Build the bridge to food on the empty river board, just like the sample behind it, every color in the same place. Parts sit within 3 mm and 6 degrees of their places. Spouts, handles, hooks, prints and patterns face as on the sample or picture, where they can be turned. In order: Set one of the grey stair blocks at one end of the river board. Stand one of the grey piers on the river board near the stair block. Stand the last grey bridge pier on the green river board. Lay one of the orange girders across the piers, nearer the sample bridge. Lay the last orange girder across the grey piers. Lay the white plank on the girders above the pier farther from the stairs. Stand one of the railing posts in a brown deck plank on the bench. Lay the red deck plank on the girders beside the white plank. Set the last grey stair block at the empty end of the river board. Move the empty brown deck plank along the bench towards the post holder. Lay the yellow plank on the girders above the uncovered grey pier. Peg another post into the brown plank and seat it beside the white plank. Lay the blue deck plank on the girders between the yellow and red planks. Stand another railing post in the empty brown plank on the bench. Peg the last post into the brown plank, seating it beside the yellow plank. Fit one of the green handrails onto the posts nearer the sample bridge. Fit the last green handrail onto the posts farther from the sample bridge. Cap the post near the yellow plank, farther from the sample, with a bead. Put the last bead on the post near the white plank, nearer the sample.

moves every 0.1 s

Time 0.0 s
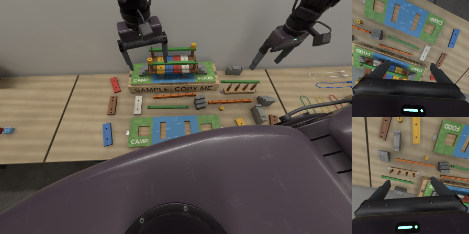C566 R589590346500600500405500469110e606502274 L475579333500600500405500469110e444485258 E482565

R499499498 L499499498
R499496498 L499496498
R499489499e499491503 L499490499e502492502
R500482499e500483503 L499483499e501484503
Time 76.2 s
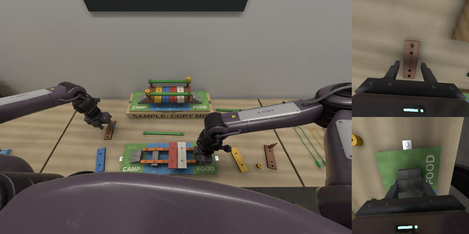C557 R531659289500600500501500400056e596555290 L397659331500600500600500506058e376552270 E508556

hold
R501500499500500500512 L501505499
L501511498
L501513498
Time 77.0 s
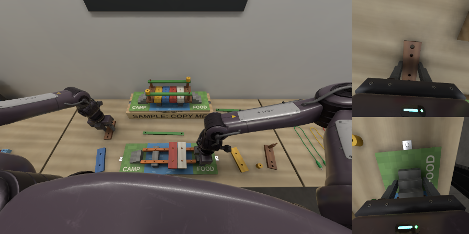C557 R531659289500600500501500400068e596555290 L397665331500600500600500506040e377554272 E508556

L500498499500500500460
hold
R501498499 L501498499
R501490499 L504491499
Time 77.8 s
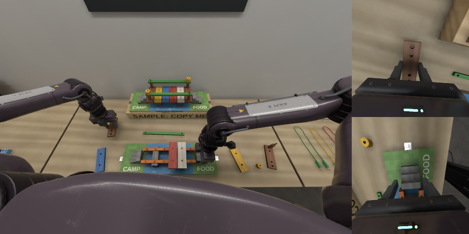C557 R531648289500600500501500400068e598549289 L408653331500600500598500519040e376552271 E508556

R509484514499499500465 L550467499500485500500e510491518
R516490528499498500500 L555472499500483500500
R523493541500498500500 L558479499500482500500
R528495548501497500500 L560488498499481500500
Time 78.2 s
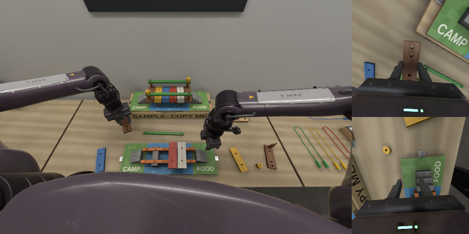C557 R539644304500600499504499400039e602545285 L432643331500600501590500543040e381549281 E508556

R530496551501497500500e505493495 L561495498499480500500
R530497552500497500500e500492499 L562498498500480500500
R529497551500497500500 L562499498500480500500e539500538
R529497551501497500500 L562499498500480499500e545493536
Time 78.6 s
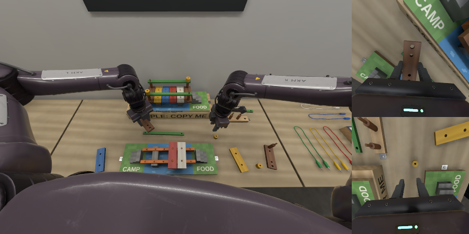C557 R550643325499600499508499400033e603542284 L456642331499600500576501566040e396548298 E508556

R530497551501497500500 L562499498500480499500e550486533
R528497548501497500500 L561499498500480500500e554490529
R524497543501498499500 L561499498500480500500e554498524
R518498531501498499500 L561499498500481500500e556497519
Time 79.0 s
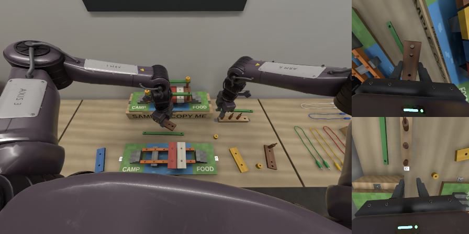C557 R563642348500600499513499401033e596541288 L487642330499600499549501587040e418544310 E508556

R511498520 L560500498500481500500e559498514
R505498509 L559505498501481500500e556508510
L559512498501481499500e556519505
Re497503502 L555522498500482499500e556524500
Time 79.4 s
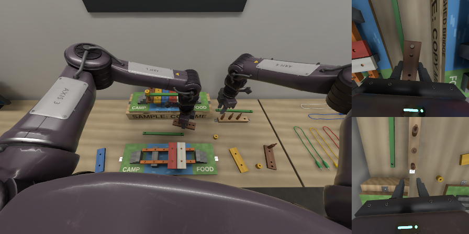C557 R565642352500600500513500401033e593541290 L513646330499600499522501598040e444547315 E508556

L550530498500484500500e555527494
R499499499 L544532499500486500500
L536531499501488499500
L524524499501491499500
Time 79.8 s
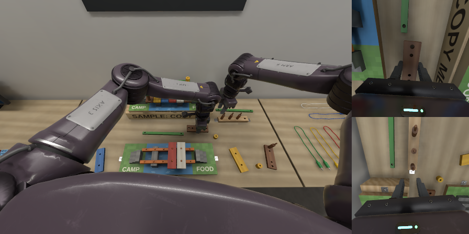C557 R565641352500600500513500401033e593542289 L532660329499600499502501600040e466559311 E508556

L511517499
L503509500
L499502500500499499500
L498500500500499500500
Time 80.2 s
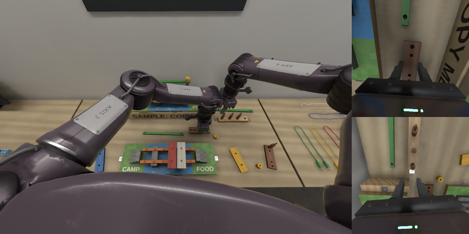C557 R565641352500600500513500401033e593542290 L534663330500600499499501600040e470563310 E508556

L498499499
hold
hold
L498499499
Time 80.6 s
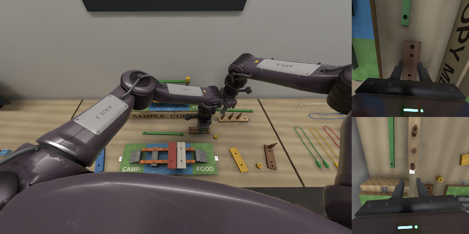C557 R565641352500600500513500401033e593542290 L534663330499600499499501600040e470563309 E508556

R498499498 L496499499
hold
hold
hold
L499500499
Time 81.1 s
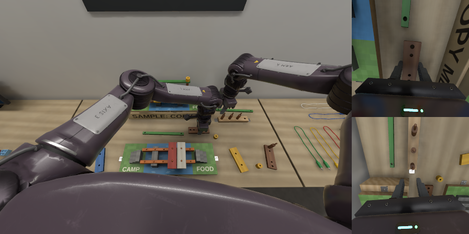C557 R564641352500600500513500401033e594542289 L533663330499600499499501600040e470563310 E508556

L499501498
L499502498
L499503499
L499503499
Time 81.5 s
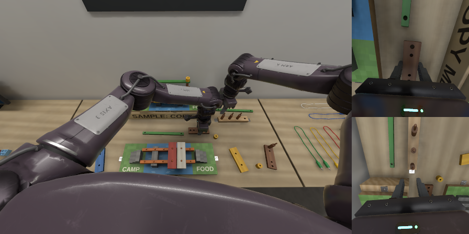C557 R564641352500600500513500401033e594542290 L534665330499600499499501600040e470563309 E508556

hold
hold
L498499499500500500513
hold
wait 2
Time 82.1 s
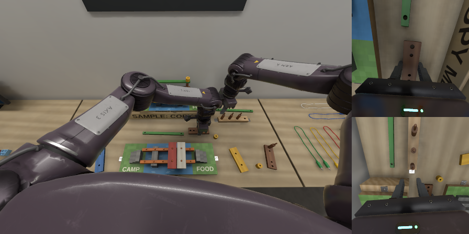C557 R564641352500600500513500401033e594542290 L533665330499600499499501600041e470564309 E508556

hold
hold
hold
R499497498 L499493499
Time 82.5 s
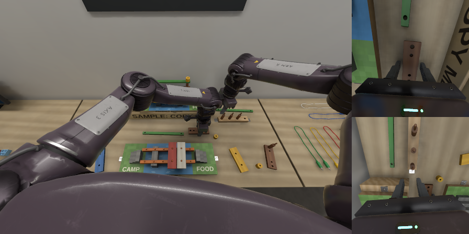C557 R564641352500600500513500401033e593542289 L533665330499600499499501600053e470564309 E508556

R499495498 L499485498500500500505
R499496498 L500479492500507500500
R499498498 L502477484499517500500
L503476475500527500500e500478501
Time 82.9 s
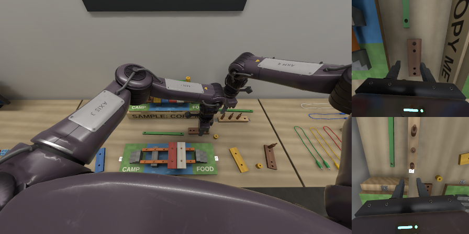C557 R564640351500600500513500401033e594541289 L534657326499600499511501599053e469558311 E508556

L505477467500535499500
L506478463500539499500
L505479462500540500500
L505483462500541500500
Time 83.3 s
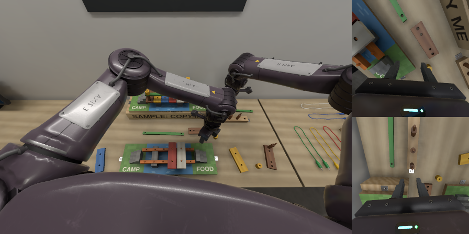C557 R564641352500600500513500401033e594541289 L537647309499600500570501572058e470549311 E508556

L506488462500541500500
L505493465500538500500e513485493
L505497468500534500500
L503499475500527500500
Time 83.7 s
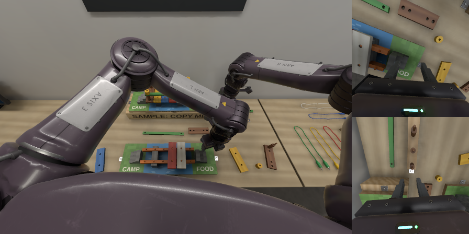C557 R564641352500600500513500401033e594541290 L540644295499600500597501523058e475542308 E508556

L502499483500518499500
L500500491500509499500
L499500496500503500500
hold
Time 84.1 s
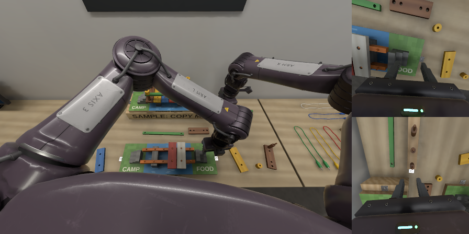C557 R564641352500600500513500401033e594541289 L541645291499600500599500511058e477541307 E508556

hold
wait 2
R499498499 L499498500
R499493499e497496502 L499493500e499494500
R499485499e497489502 L498486499e499487500
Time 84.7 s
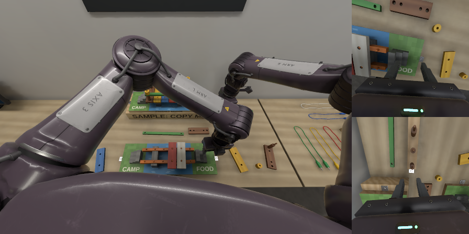C557 R564640352500600500513500401033e594541289 L541644292500600500599500511058e477541307 E508556

R499478498e498483501 L498479498e499482501
R499476498e498481502 L499477499e499480501
R499476499e497480502 L499477499e500479500
R499479499e497482502 L499479499e500480500
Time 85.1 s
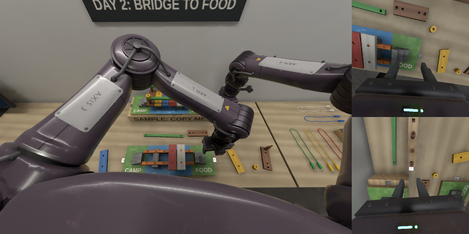C557 R564639352500600500513500401033e594541289 L541643292500600500599500511058e476540307 E508556

R499482499e497483502 L499481499e500482500
R499482499e497483502 L499482499e500483500
R499481499e497484502 L499482499e500483500
R499482498e497485502 L499483499e500484500
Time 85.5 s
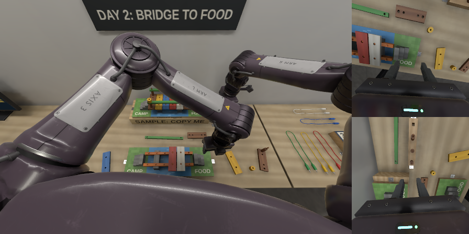C557 R564638352500600500513500401033e594540289 L541642291500600500599500511058e476540307 E508556

R499485498e497487503 L499486499e500486501
R499491499e496490504 L498491499e501490501
Le501495500
L499500500
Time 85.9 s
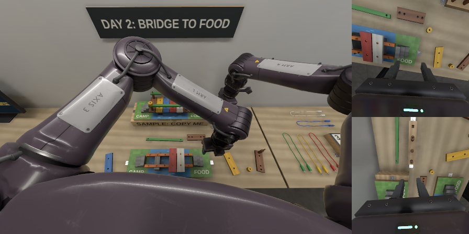C557 R565641352500600500513500401033e594542290 L540645292499600500599501511058e477541307 E508556

hold
hold
hold
B500497501
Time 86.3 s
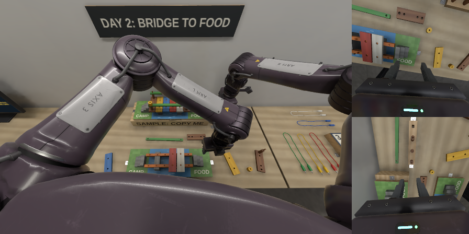C557 R564640352500600500513500401033e594542289 L540644291499600500599501511058e477541307 E508556

B499489504
B498478509
B497468513
B496460515
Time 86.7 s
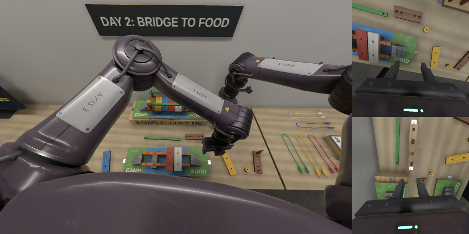C557 R565640351500600500513500401033e596541289 L541644291500600500599500511058e479541306 E508556

B495454517
B495450520
B495449521
B495450520
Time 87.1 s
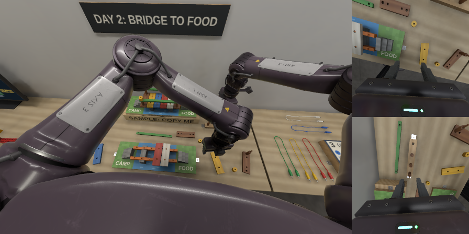C557 R565640352500600500513500401033e594542290 L541644292499600500599501511058e477541307 E508556

B496453518
B497458516
B497466514
B497476510
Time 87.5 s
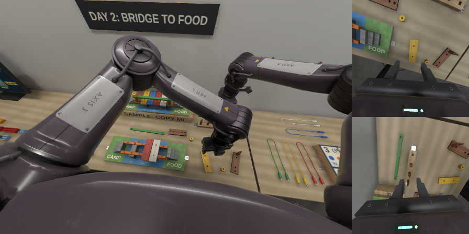C557 R564641352500600500513500401033e592542290 L540645292499600500599501511058e475541307 E508556

B498486506
hold
hold
R498499499
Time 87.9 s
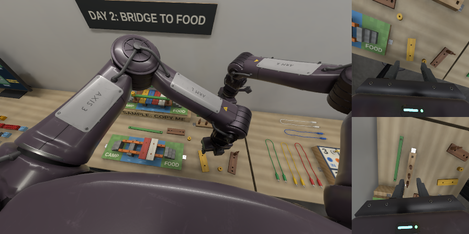C557 R564640352500600500513500401033e593541290 L540644292500600500599500511058e476541307 E508556

hold
hold
hold
hold
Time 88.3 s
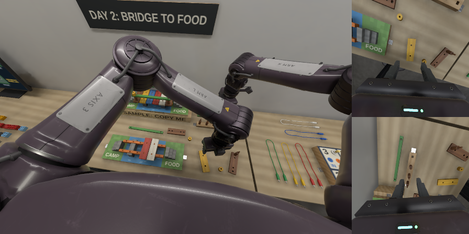C557 R565641351500600500513500401033e594542289 L541644292499600500599501511058e477541306 E508556

hold
hold
hold
R500506499 L499507499
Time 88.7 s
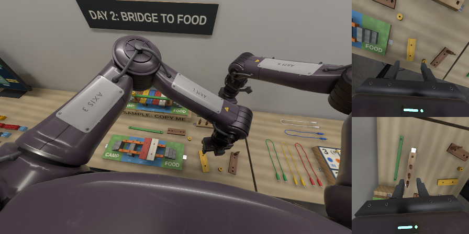C557 R564640352500600500513500401033e594541289 L540644292500600500599500511058e477541307 E508556

R500515498 L500517498
R500526498 L500528498
R500533498 L500537499e506528500
R500536498 L500545500
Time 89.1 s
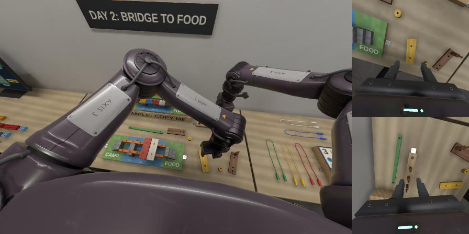C557 R565652351500600500513500401033e592548291 L541657291499600500599501511058e479549306 E508556

R499534499 L499550499e497554498
R499526499501501500500 L499546498e493559496
R499516498 L498540499e495547492
R500506498 L499528499e497532492
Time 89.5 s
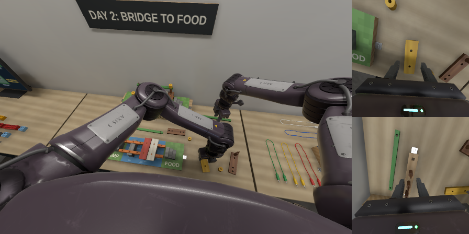C557 R565664351500600500512500401033e591555292 L541677291499600500599501511058e479571303 E508556

L499518498e496523494
L499508499
hold
hold
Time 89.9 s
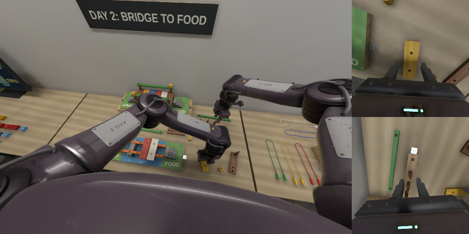C557 R565664351500600500512500401033e591555292 L541682291499600500599501511058e478577302 E508556

hold
L499506499500501499500e498508498
L499512498e497516495
L499513498e499514494
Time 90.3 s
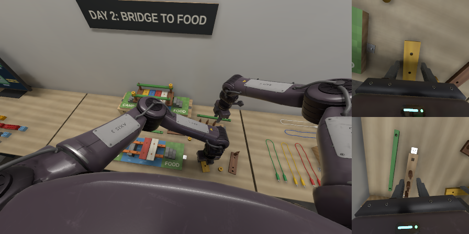C557 R565664351500600500513500401033e591555292 L541686291500600500599500510058e477580301 E508556

L499512499500500500460
L499507499500500500460
L499501499500500500460
L499499499
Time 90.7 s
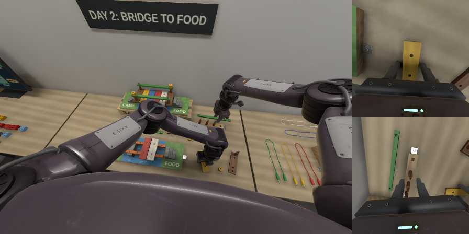C557 R565664351500600500512500401033e591555292 L541689291500600500599500510054e477583300 E508556

hold
L499499499500500499460
L499499499500500499490
L499499500500500500490
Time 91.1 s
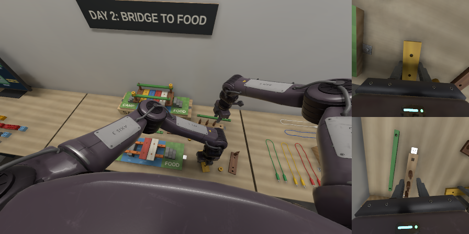C557 R565664351500600500512500401033e591555292 L541689291501600500599499510040e477583300 E508556

L499498499500500500490
R499499499 L497492499
L493485500
L480481502500501500500
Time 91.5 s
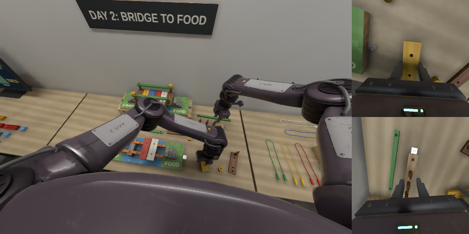C557 R565664351500600500512500401033e590555292 L539684291501600500600499510040e475581302 E508556

L466480505500502500500
L455479507500503500500
L447479507500504500500
L445479507500504500500
